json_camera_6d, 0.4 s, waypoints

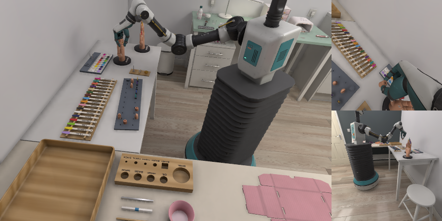R -251 -377 1180, -8 74 66, -97 9 -22, 4, tips 15 33 124, 16 59 125, 7 45 63, -10 42 56, -22 42 51. Base. Camera 1516, 8 -74 -66
{"arm": {"position": [-0.251, -0.377, 1.180], "rotation": [0.227, 0.662, -0.715, -0.971, 0.094, -0.221], "gripper": 0.004, "thumb": [0.015, 0.033, 0.124], "index": [0.016, 0.059, 0.125], "middle": [0.007, 0.045, 0.063], "ring": [-0.010, 0.042, 0.056], "little": [-0.022, 0.042, 0.051]}, "base": [0.000, 0.000, 0.000]}

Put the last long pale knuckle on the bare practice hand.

{"arm": {"position": [-0.281, -0.508, 1.261], "rotation": [0.019, 0.672, -0.740, -0.996, -0.048, -0.069], "gripper": 0.000, "thumb": [0.016, 0.042, 0.120], "index": [0.018, 0.049, 0.122], "middle": [0.007, 0.045, 0.063], "ring": [-0.011, 0.042, 0.056], "little": [-0.021, 0.042, 0.051]}, "base": [0.000, 0.000, 0.000]}
